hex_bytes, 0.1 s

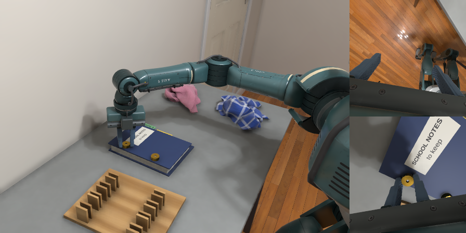R -113 596 798, -1 100 0, 97 0 23, 25. L 250 350 120, 0 100 0, -8 0 100, 110. Base. Camera 645, 3 52 85, 100 -7 0

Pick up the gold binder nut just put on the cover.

8008008007FF804A9BD21800800800800800800000800800800
